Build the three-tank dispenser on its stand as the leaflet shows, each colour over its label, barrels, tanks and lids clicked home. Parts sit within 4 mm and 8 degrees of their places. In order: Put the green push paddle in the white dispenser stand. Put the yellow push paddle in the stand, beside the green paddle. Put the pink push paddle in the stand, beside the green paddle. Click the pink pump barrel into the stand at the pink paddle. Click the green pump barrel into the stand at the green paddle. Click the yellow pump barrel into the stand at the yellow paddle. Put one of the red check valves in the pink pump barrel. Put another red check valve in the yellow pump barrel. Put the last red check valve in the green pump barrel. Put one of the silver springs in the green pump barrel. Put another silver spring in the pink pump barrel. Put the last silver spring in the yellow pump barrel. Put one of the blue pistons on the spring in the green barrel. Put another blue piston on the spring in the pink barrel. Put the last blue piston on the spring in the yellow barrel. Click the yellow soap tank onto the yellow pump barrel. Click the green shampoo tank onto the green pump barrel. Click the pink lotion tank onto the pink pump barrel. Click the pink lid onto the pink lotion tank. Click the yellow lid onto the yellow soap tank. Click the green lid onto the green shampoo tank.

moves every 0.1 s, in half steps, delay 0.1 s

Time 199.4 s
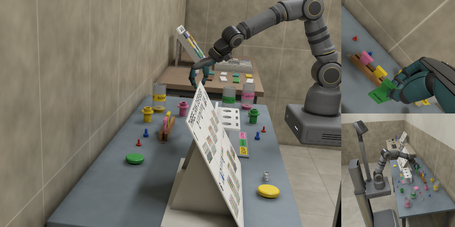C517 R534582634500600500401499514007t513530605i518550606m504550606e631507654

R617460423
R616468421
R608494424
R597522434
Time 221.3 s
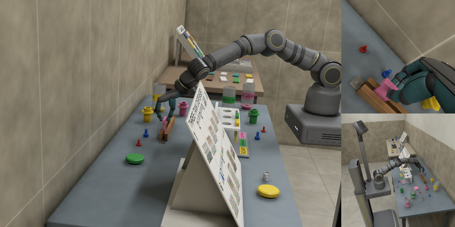C517 R502611618500600500401500514009t514531605i518553606m503552605e597541649

Rt501513496i499490497m500492497
Rt500514496i499490497
Rt500516495
Rt499518494
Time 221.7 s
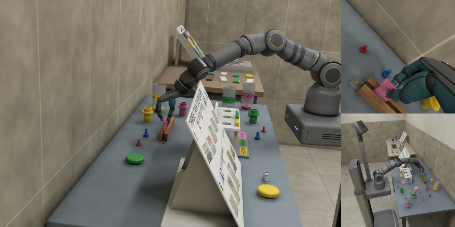C517 R502611618500600500401500514007t514530606i518550606m503549605e597541649

R501500502
hold
hold
R501470502
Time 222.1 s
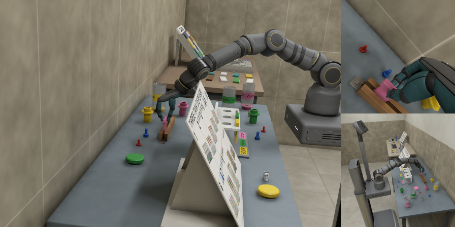C517 R502611618500600500401500514007t513530606i518550606m503549605e597541649

R501438502
R508400503
R522380505
R547378512
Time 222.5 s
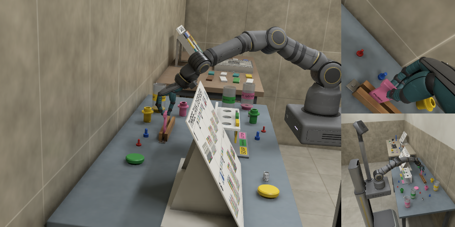C517 R502603618500600500401500514007t513530606i518550606m503550605e598538649

R573388515500500500500
R599414521
R619438525
R631458528e614406528
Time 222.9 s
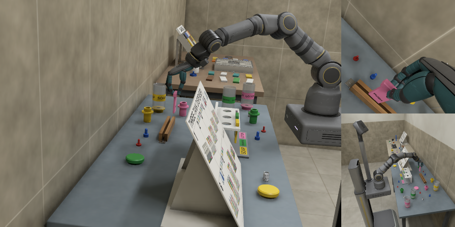C517 R512585620499600500401499514007t513530606i518550606m503550605e608523653

R637468530
R639474531
R639478531
R639482529
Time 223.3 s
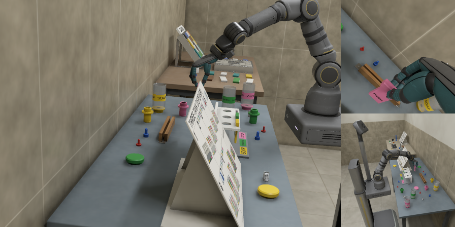C517 R534578624499600500401499514007t513530606i518550606m503550605e628508657

R637488530
R631502528
R620522527
R588544519
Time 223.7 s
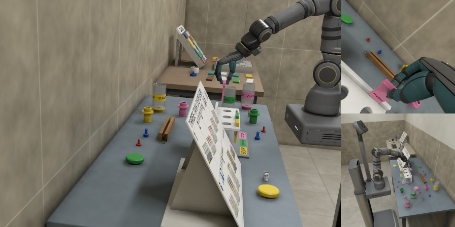C517 R557576629499600500401499513007t513530606i518550606m503550605e654502651

R552556514
R523546507
hold
hold
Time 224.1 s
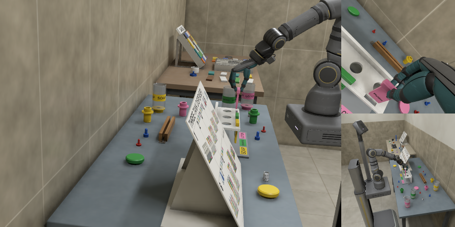C517 R568583631499600500401499514007t513530606i518550606m503550605e664503648

hold
hold
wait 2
R496500502
R496502502
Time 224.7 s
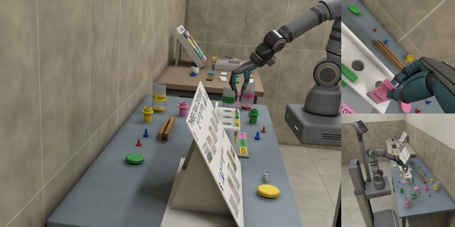C517 R569585631500600500401500514007t513530606i518550606m503550605e663503648

hold
hold
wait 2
R499500503499498498500
R499502503
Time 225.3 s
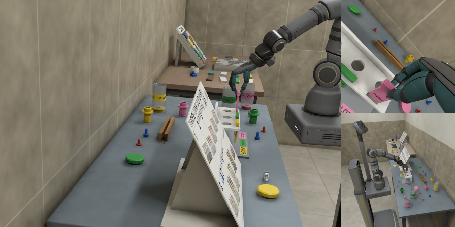C517 R569585631500600500401500514007t513530606i518550606m503550605e663502648

R498506501499498498500
R498510501
R498514501
R499514503
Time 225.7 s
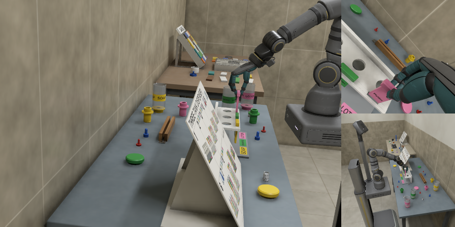C517 R569586631501600500401501513007t513530606i518550606m503550605e662502648

R498500501
hold
hold
R499500503
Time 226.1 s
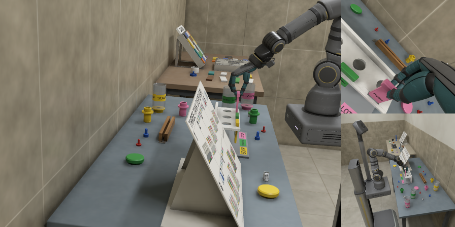C517 R568586631501600500401501513007t513530606i518550606m503550605e661502648

hold
hold
R501496502
R500494500
R498492501
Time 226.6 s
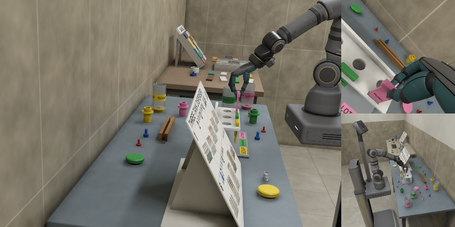C517 R569586631501600500401501513007t513530606i518550606m503550605e662502648

R498492501
hold
hold
hold
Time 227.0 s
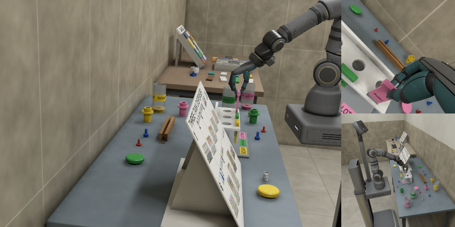C517 R569585631501600500401501513007t513530606i518550606m503550605e662502648

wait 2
R501502502
R501504502
R501508502
R500512500
R498514501
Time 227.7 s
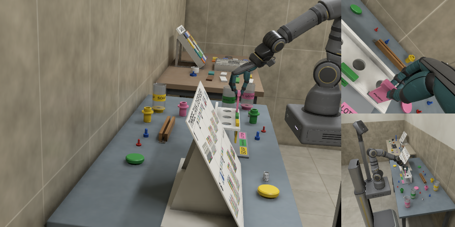C517 R569585631501600500401501513007t513530606i518550606m503550605e662502648

R498512501
hold
hold
hold
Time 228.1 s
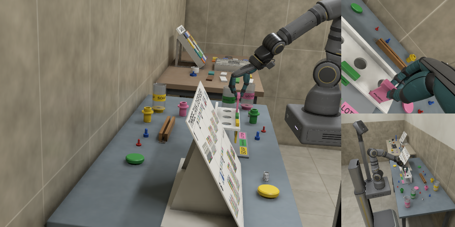C517 R569587631501600500401501513007t513530606i518550606m503550605e661502648

hold
R499526503
R499550503
R499568503
R498566501
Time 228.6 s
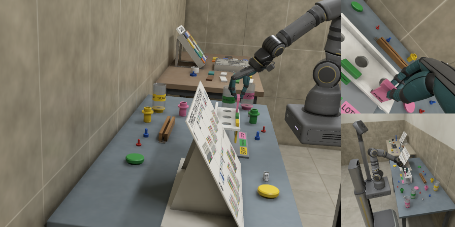C517 R569591632501600500401501513007t513530606i518550606m503550605e659502648

R500552500
R499536498
hold
hold
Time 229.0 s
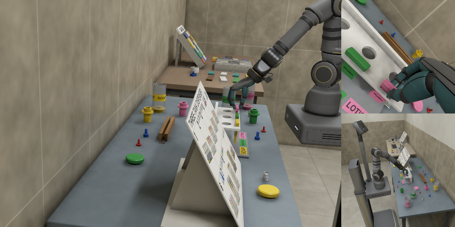C517 R569600631501600500401501513007t513530606i518550606m503550605e651502651

hold
hold
hold
R499502503t499504499i500495499m500497499
Rt500499500i500499500m500499500
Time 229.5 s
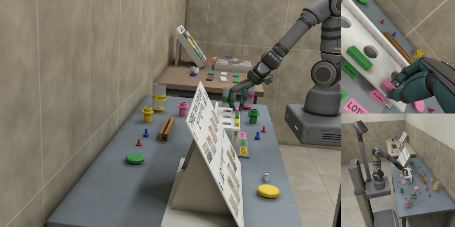C517 R569601631501600500401501513007t513530606i518550606m503550605e650502652

Ri500501500m500501500
Rt500499500i500502500m500502500
Rt500499500i499503500m500503500
R500498500t500498500i499503500m500503500
R499480503t500492499i500507500m500508500
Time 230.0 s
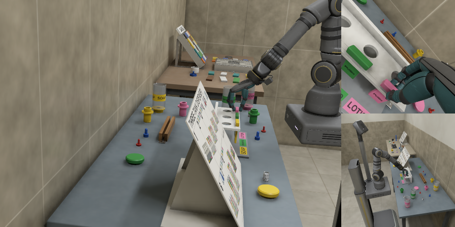C517 R569602631501600500401501513012t513527606i518552606m503552606e649502652

R499462503i501506500m501508500
R498462501i502504499m502505500
Rt500498499m502500500
hold
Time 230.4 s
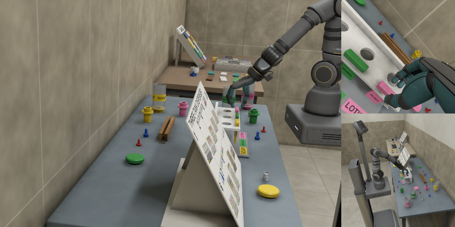C517 R569597632501600500401501513026t513521605i519558606m503560606e654502649

Rm501499500
hold
hold
R493476510t500495500i500506500m500505500
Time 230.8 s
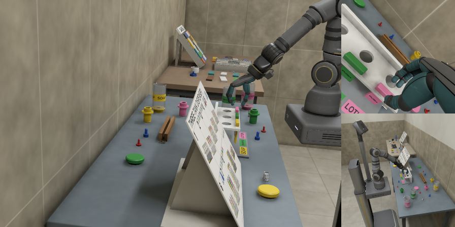C517 R569596631501600500401501513025t513520604i520558605m505558606e655502648

R485456520500502500500t500489500i500511500m500511500
R461454549500504500500t500488500i500512500m500512500
R438470576500506500500
R420496600500508500500
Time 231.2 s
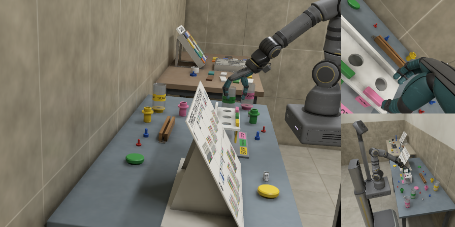C517 R565591636501600500401501514046t513511605i520569605m505569606e657502649

R412514610500508500500
R411526613500510500500
R409532614501512502500
R409534614501512502500
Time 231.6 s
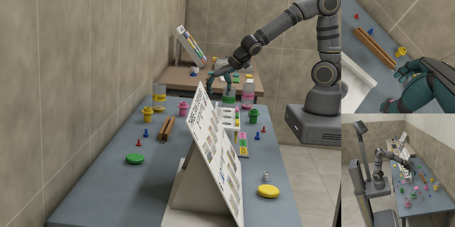C517 R551593653501600499402501519051t513508604i520571605m505571606e644503657

R409534614501512502500
R411534613501510502500
R411536613501510502500
R412540610502510504500
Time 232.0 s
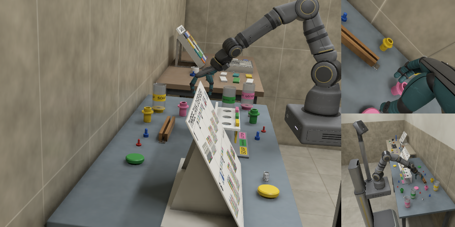C517 R536598671501600499403501525051t513508604i520571605m505571606e630509668

R415546607502510504500
R431552584
R451556562501504502500
R473542532
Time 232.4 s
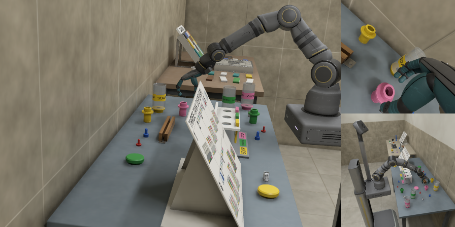C517 R523606688501600500404501530051t513508604i520571605m505571606e618519678

R487522515e485520511
Re496508506
hold
hold
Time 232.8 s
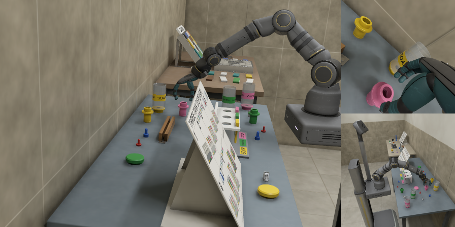C517 R520610691500600500405500530051t513508604i520571605m505571606e614524681

hold
R502512499t500506500i500495500m500495500
R501524497
R501530497t500506500i500495500m500495500
R500526500t500504500i500495500m500494500
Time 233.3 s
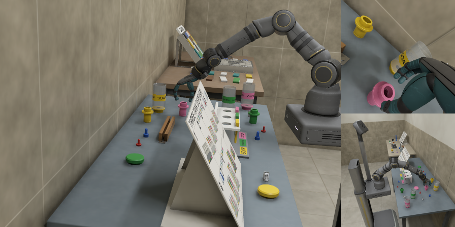C517 R521612691500600500405500530044t513511604i520568605m505568606e614525680

R500516500t500504500i500495500m500494500
Rt500504500i500495500m500494500
Rt500504500i500495500m500494500
Rt500504500i500495500m500494500
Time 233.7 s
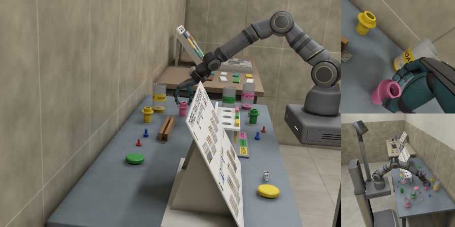C517 R521615690500600500405500530033t513516604i520562605m505561606e612526680

Rt500504500i500495500m500494500
Rt500499500i500495500m500499499
Ri500497500
R500494500500502500500t500509498i500498499m500495498
